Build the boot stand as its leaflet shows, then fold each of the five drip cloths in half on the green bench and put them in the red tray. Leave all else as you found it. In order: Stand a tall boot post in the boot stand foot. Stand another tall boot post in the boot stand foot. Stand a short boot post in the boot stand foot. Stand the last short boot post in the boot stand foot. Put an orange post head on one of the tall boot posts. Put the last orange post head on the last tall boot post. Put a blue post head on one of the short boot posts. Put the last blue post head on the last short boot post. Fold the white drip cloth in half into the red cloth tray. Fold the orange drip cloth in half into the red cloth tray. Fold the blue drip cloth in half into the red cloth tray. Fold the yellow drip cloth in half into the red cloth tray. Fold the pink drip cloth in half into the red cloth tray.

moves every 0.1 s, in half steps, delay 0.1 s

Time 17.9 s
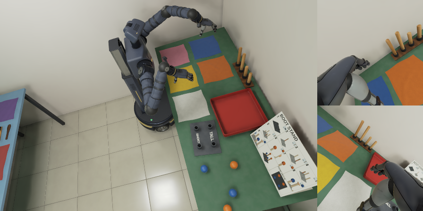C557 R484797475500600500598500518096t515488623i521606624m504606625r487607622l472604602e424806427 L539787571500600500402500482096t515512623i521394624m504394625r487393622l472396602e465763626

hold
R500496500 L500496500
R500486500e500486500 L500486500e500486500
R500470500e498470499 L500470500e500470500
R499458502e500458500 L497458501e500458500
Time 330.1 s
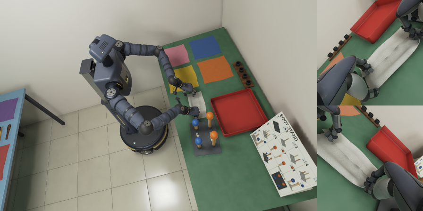C557 R496865438501600500596499527000t515538625i523549625m508549624r490543556l478542551e423780379 L490863484504600500401504511043t515482625i523424625m507424625r490459565l479460558e438807564

R500492500 L493490497500498500500
R502494501498502499500 L494490498501496498500
R500496500 L494492498
R500496500500500500500 L494492498498498499500l501501500
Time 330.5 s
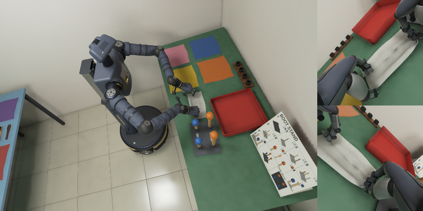C557 R496863438502600500597499526000t515538625i523549625m508549624r490543556l478542551e423779379 L489861483505600500401505509044t515482625i523423625m507424625r490460566l478460559e438806563

L496494500498498499500
hold
L500500500
hold
hold
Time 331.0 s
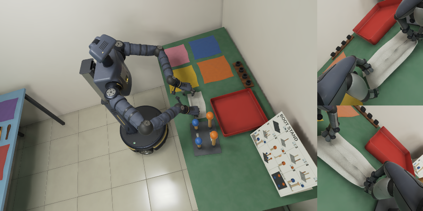C557 R496863438501600500596499526000t515538625i523549625m508549624r490543556l478542551e423779379 L488860483505600499400505508044t515483625i523423625m507424625r490460566l479461559e438806563

R502494501
R502488501
R503482503
R505478504
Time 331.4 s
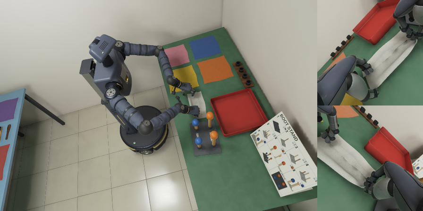C557 R496861438501600500597499526000t515538625i523549625m508549624r490543556l478542551e423778379 L488860483505600499400505508044t515483625i523423625m507424625r490460566l479461559e438806563

R509472504
R509472504499500502500
R507474503
R505476504
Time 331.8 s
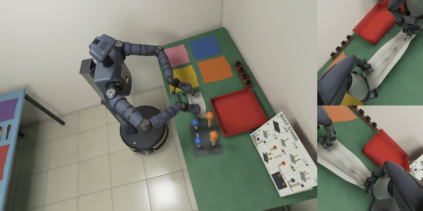C557 R498856439501600500597499526000t515538625i523549625m508550624r490543556l478542551e423776379 L488860483505600499400505508044t515483625i523423625m507424625r490460566l479461559e438806563

R503480503
R504484501
hold
hold
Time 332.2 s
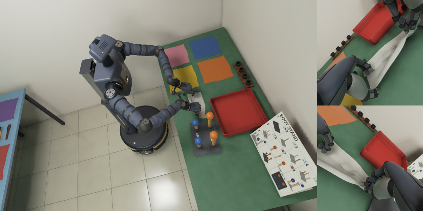C557 R499852439501600500597499526000t515538625i523549625m508550624r490543556l478542551e423774379 L488860483505600499400505508044t515483625i523423625m507424625r490460566l479461559e438806563

R500500500
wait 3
L498502499t500497500i500503500m500503500
L498504499501502498500t500494499
L498506499501506498500t500498500
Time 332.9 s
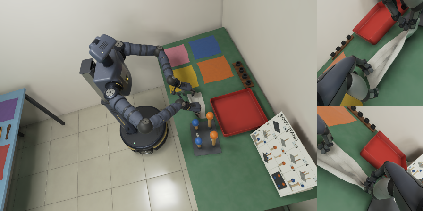C557 R499852439501600500597499526000t515538625i523549625m508550624r490543556l478542551e423774379 L488860483505600499400505508043t515482625i523424625m507424625r490460566l479461559e438806563

L499508497501506498500t500493499i500503500m500503499r500500499
L497510497499506497500t500501500i500501500m500501500r500501500
L495510496499506497500m500499500r500500501
L496512499499506497500r500500501
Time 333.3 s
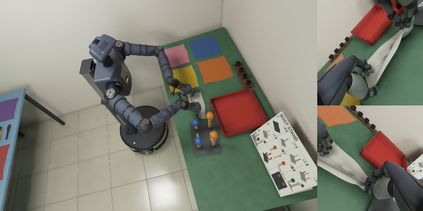C557 R499852439501600500597499526000t515538625i523549625m508550624r490543556l478542551e423774379 L488862482507600499401507513034t515476624i523428625m506428625r490460566l479461559e437807564

L499514497499506497500m500499500
L498516499
L498518499500502500500e500500500
L498516499e501500498
